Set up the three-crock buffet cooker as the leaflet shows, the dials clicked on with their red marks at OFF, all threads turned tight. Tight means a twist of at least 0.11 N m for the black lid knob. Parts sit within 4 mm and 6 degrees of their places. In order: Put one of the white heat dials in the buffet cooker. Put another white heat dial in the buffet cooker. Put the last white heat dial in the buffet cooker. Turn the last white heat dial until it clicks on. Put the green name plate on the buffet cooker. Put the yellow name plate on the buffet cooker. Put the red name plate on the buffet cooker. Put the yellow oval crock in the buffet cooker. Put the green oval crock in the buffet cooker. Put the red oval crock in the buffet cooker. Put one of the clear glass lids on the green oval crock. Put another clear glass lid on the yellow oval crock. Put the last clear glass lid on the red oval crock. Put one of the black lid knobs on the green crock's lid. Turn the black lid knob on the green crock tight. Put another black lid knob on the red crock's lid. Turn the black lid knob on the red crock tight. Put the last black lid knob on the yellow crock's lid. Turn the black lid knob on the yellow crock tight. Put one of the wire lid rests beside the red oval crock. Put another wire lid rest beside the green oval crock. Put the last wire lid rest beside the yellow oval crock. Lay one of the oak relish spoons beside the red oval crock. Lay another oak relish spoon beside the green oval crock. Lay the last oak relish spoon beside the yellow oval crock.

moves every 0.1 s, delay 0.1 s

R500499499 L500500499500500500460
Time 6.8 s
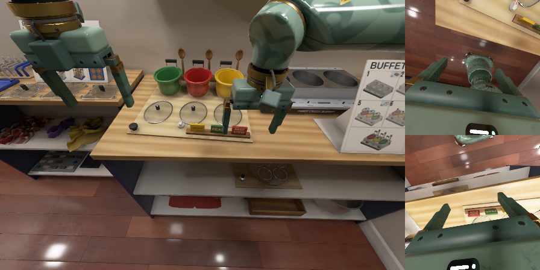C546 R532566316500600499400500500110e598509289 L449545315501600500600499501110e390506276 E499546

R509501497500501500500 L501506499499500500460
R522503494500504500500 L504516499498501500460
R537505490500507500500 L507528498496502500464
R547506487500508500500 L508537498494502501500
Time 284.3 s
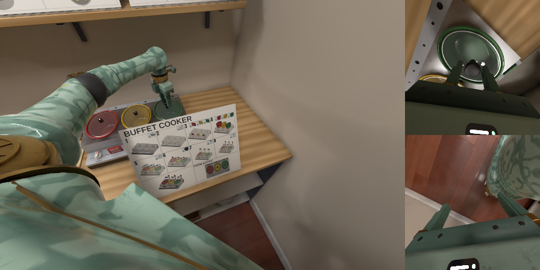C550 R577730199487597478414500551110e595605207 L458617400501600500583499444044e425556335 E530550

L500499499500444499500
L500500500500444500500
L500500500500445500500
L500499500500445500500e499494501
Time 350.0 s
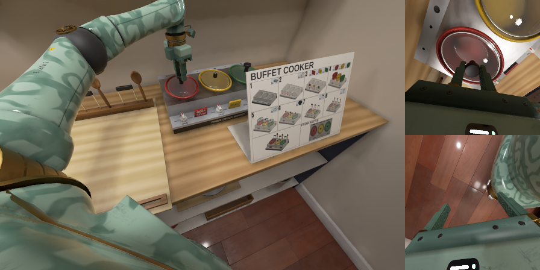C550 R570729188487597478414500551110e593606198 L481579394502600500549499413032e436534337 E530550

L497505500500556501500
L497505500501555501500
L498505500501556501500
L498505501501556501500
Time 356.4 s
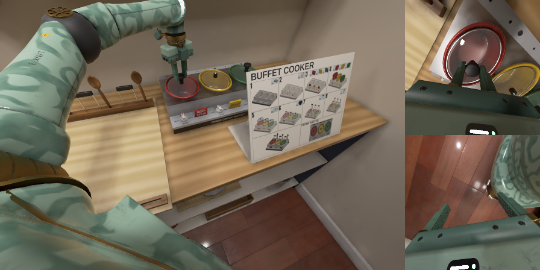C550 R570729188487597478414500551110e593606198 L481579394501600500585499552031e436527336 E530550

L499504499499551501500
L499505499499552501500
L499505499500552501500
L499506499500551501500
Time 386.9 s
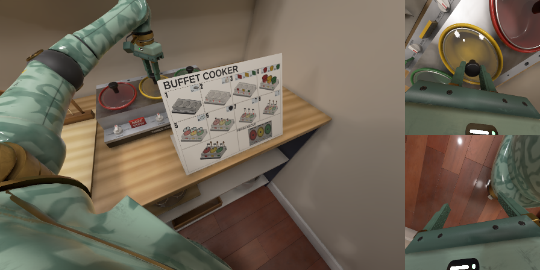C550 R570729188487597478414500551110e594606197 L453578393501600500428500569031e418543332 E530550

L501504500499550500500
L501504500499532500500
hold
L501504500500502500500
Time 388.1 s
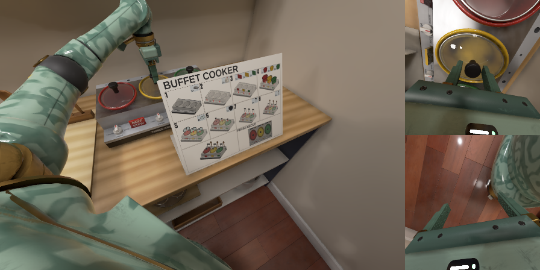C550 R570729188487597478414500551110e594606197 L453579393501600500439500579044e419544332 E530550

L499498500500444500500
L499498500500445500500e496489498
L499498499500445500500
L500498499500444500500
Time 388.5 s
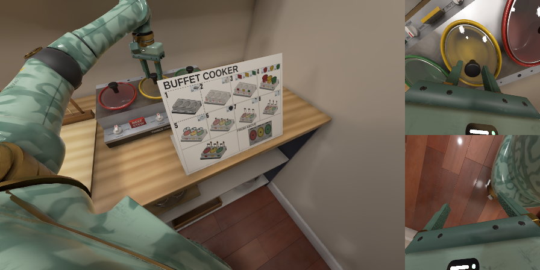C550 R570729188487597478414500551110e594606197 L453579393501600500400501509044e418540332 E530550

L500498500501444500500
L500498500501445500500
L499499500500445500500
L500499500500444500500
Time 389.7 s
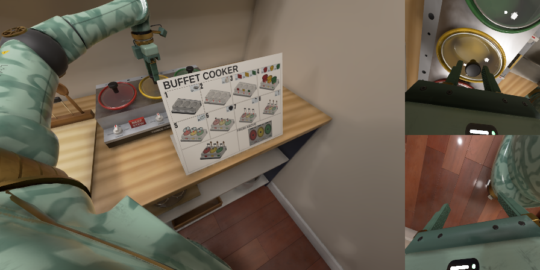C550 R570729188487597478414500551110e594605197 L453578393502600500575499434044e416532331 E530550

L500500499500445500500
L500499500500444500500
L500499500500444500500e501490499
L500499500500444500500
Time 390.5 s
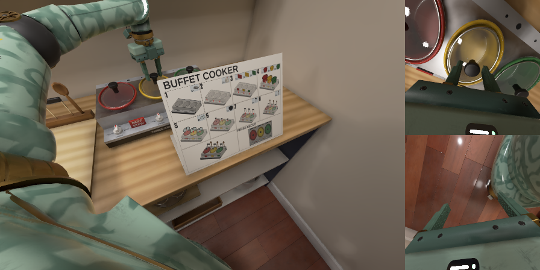C550 R570729188487597478414500551110e594605197 L453578393501600500558500581044e417526330 E530550

L500499500500449500500
L500499500501467500500
L500500499501488500500
hold
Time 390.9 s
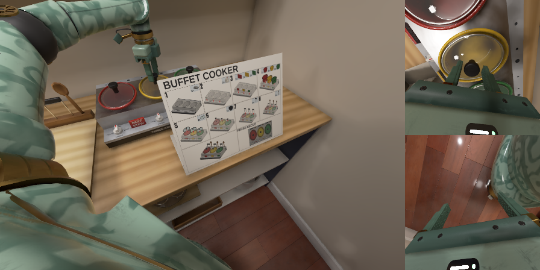C550 R570729188487597478414500551110e594605197 L453578393501600500513500599044e417524330 E530550

hold
L500499500500501500460
L500499500500500500460
L500499500500500500461
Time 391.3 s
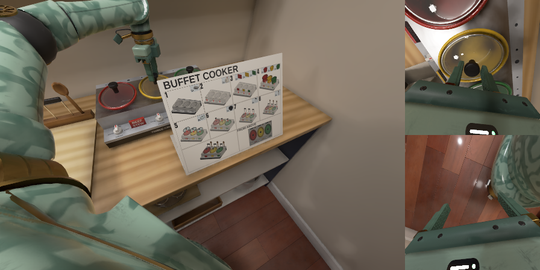C550 R570729188487597478414500551110e594605197 L453578393501600500513500599032e417524330 E530550

hold
L500500500500504500500
L500500499500523500500e500500500
L500501499500544500500
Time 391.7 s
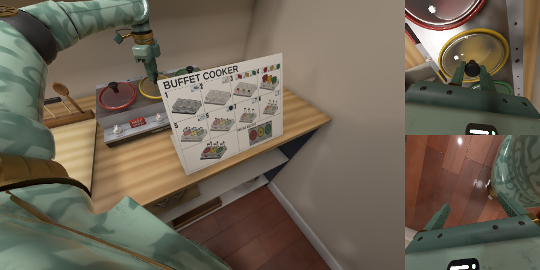C550 R570729188487597478414500551110e594606197 L453578393501600501527499596032e417525330 E530550

L500502499499553500500
L500502499499556501500
L500503499500556501500
L499504499499555501500
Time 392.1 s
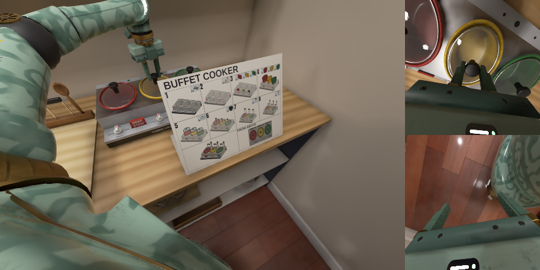C550 R570729188487597478414500551110e594606197 L453578393502600501588498547032e416528330 E530550

L499505499499556501500
L499505499500555501500
L499505499500555501500e499505500
L499505499500556501500
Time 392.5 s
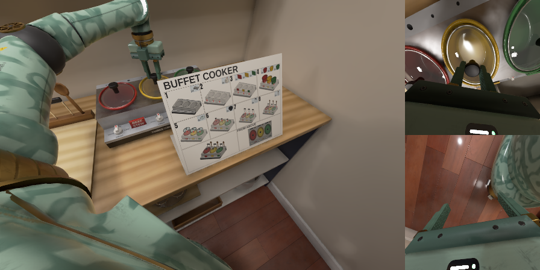C550 R570729188487597478414500551110e594606198 L453578393502600501594498466032e416531331 E530550

L499505499500556501500
L498505499500556502500
L498505499500556501500
L498505499500555501500
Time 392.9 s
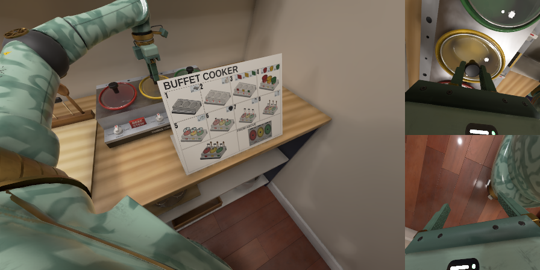C550 R570729188487597478414500551110e593606198 L453578393503600500538499408032e416533331 E530550

L498505499501556501500
L498505500501555501500
L498505500501556501500
L498505500501556501500
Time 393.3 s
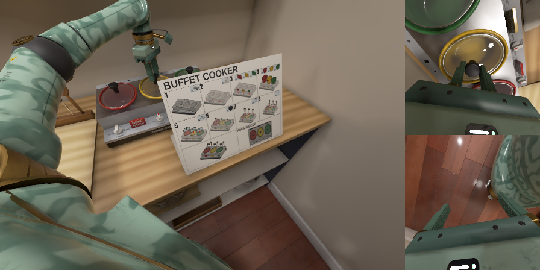C550 R570729188487597478414500551110e593606198 L453579393502600499457500410032e417537332 E530550

L498505500501555500500e498506500
L498505500501556500500e497505499
L499505501501556500500
L499505501500555499500
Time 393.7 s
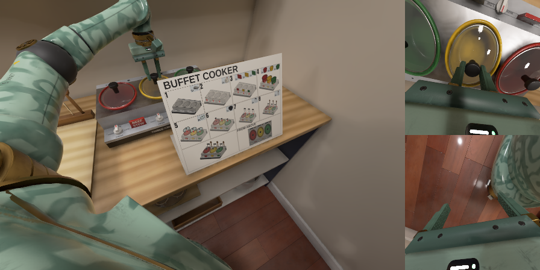C550 R570729188487597478414500551110e594606198 L453578393501600500404501471032e417538332 E530550

L499505501500555499500
L499505501500556499500
L499505500500556499500
L500505500500555499500
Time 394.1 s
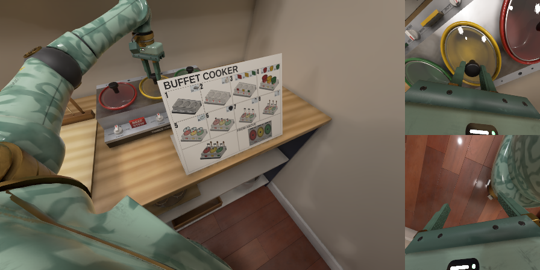C550 R570729188487597478414500551110e594606198 L453578393501600500414501552032e418542332 E530550

L500505500499555499500
L500505500499553500500
L501505500499533500500
hold
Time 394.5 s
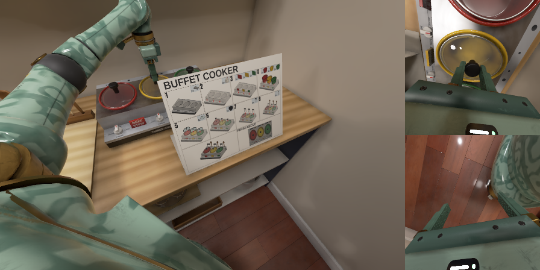C550 R570729188487597478414500551110e594606198 L453578393501600501467500594032e419544332 E530550

hold
L500505500499500500500
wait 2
L501505500499500500512
hold
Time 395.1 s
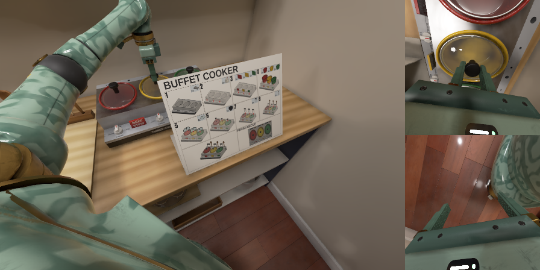C550 R570729188487597478414500551110e594606198 L453578393501600501469500595035e419545333 E530550

hold
hold
L499499499500496500500
L499499499500476500500
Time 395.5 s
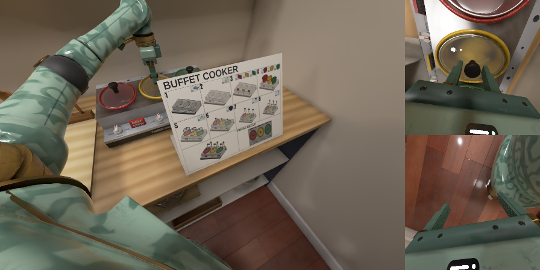C550 R570729188487597478414500551110e594606197 L453580393501600500468500595044e419545332 E530550

L500499500500456500500
L500498500500446500500
L500498500501444500500
L499498499501444500500
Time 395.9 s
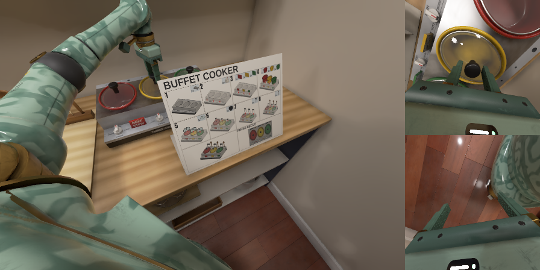C550 R570729188487597478414500551110e594606197 L453579393501600500417501556044e418542332 E530550

L499498499500445500500
L500498500500444500500e498489499
L500499500500444500500
L499499500500444500500
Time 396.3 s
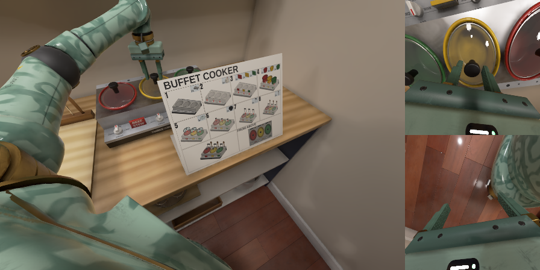C550 R570729188487597478414500551110e594606197 L453579393501600500403501477044e417538331 E530550

L499499500500444500500
L500499500500444500500
L500499499500444500500
L500499499500445500500
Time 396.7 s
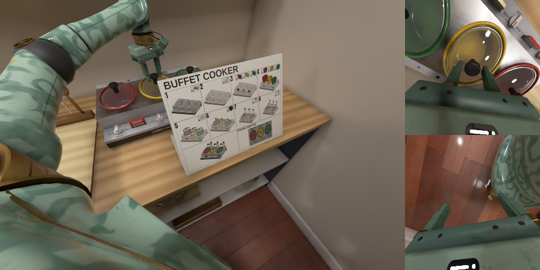C550 R570729188487597478414500551110e594606197 L453579393501600500452501412044e417536331 E530550

L500499500500445500500
L500500500500444500500
L500500500500445500500e500491500
L500499499500445500500
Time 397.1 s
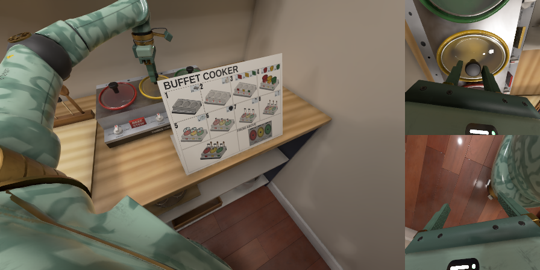C550 R570729188487597478414500551110e594606197 L453579393501600500532500405044e417533331 E530550

L500499499500444500500
L500499500500444500500
L500499500500444500500
L500499499500445500500
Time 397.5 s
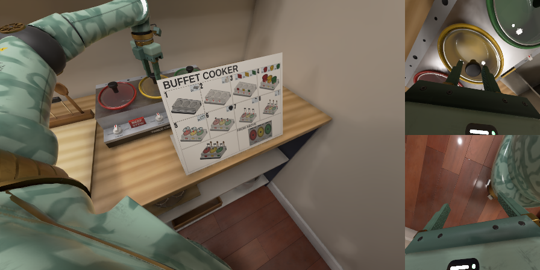C550 R570728188487597478414500551110e594605197 L453578393501600500592499460044e417530331 E530550

L499500499500444500500
L499500500501444500500
L500499500501445500500e499490497
L500499499500444499500
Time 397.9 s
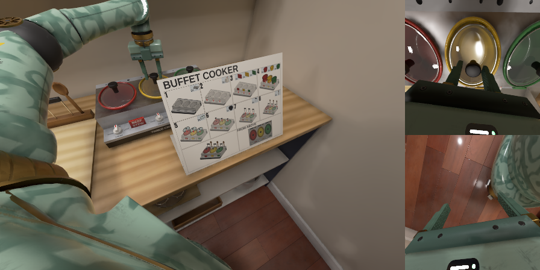C550 R570729188487597478414500551110e594605197 L453578393501600500591499541044e416527330 E530550

L500499499500444499500
L499500500500444500500
L500499500500448500500
L500499500500468500500
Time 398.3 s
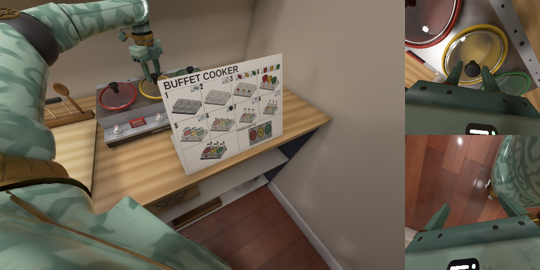C550 R570729188487597478414500551110e594606197 L453579393501600500531500595044e417524330 E530550

L500499500500489500500
hold
hold
L500500499501501500460
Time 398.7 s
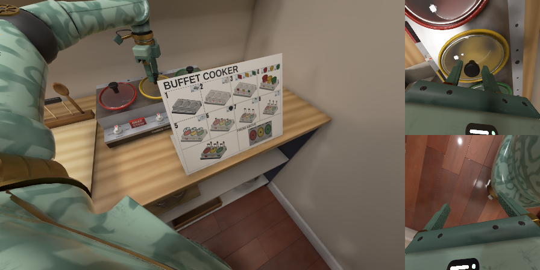C550 R570729188487597478414500551110e594606197 L453579393501600500513500599044e417524330 E530550

L500500499500500500460
L500499500500500500465
L500499500
L500499499500504500500
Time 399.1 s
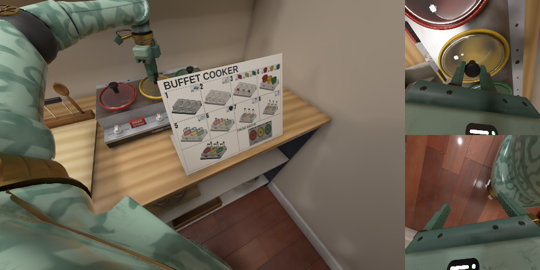C550 R570729188487597478414500551110e594606197 L453579393501600500513500599032e417524330 E530550

L500500499500523500500
L500501500500544500500
L500501499500554500500
L500502499500555500500e499505501
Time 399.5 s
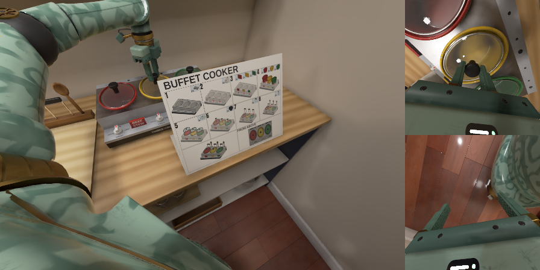C550 R570729188487597478414500551110e594606197 L453579393501600500554499584031e416527330 E530550

L500503499499555500500
L500504499499556500500
L499504498500556501500
L499505498500556501500
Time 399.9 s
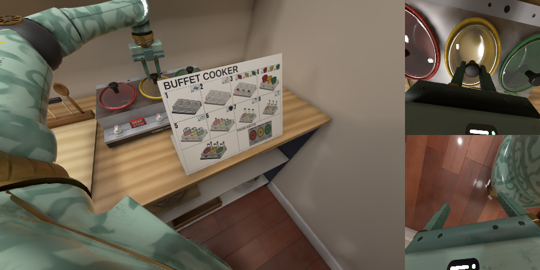C550 R570729188487597478414500551110e594606198 L453579394502600500599498517031e416529331 E530550

L499505498499555501500
L499505499499556501500
L498505499499556501500
L498505499500555501500e499505500
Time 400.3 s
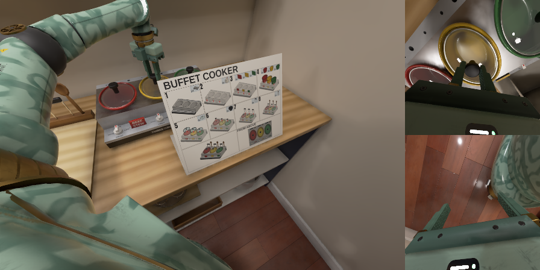C550 R570729188487597478414500551110e594606198 L453579393502600501579499439031e416532331 E530550

L498505499500556501500
L498505499500556501500
L498505500500555501500
L497505500500556501500
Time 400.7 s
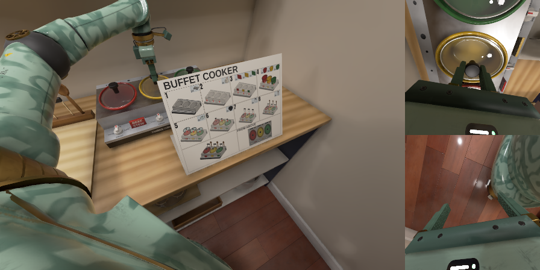C550 R570729188487597478414500551110e593606198 L453579393502600500507500400031e417535331 E530550

L497505500501555501500
L498505500501555501500
L498505501501555501500
L498505501500556500500
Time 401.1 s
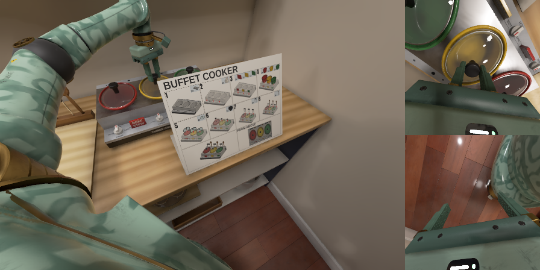C550 R570729189487597478414500551110e594606198 L453579393501600500432501427031e417538332 E530550

L498505501500556500500e499506500
L499505501501556500500e499505501
L499505501500556500500
L499505501500555500500
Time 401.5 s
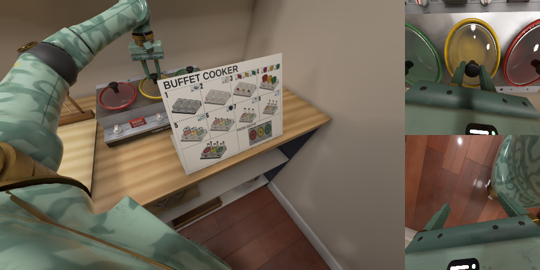C550 R570729188487597478414500551110e594605198 L453579393501600500400501502031e417539332 E530550

L500505501500556500500
L500505501500556500500
L500505501500556500500
L501505501500552500500
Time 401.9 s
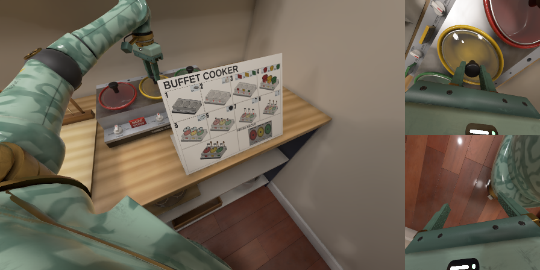C550 R570729188487597478414500551110e594606198 L453579393501600500434500575031e418543332 E530550

L501505500499533500500
hold
hold
hold
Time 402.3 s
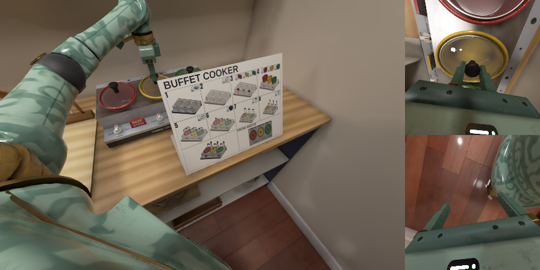C550 R570729188487597478414500551110e594606198 L453579393501600500468500595031e419544332 E530550

L501505500500500500513
hold
hold
hold
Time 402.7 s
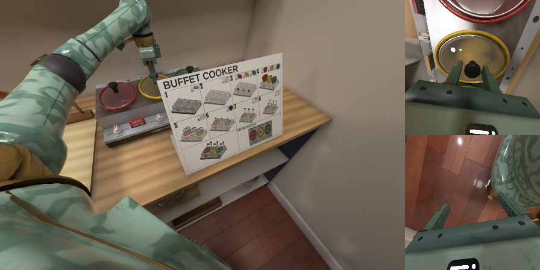C550 R570729188487597478414500551110e594605197 L453580393501600500469500595044e418544332 E530550

L500499499500487500500
L500499499500465500500
L500498500500450500500
L500497500500445499500
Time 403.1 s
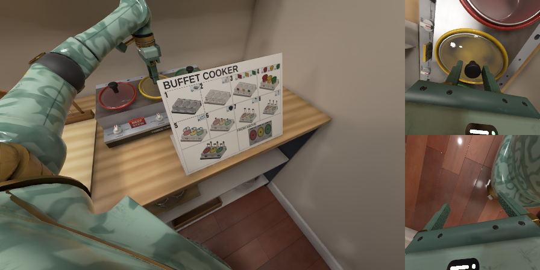C550 R570729188487597478414500551110e594605197 L453580393501600500431501573044e418543332 E530550

L500498500500444500500
L499499500500444500500
L500498500500445500500
L500498499500445500500e497490498
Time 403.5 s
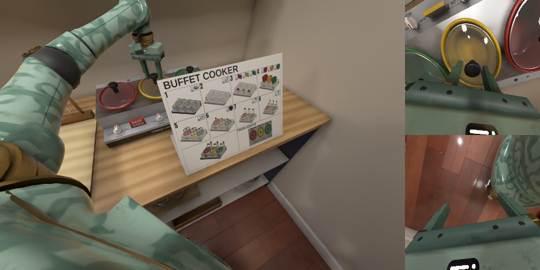C550 R570729188487597478414500551110e594605197 L453579393501600500400501497044e417540332 E530550

L500499499500445500500
L499499500500445500500
L500499500500445500500
L500499500500444500500
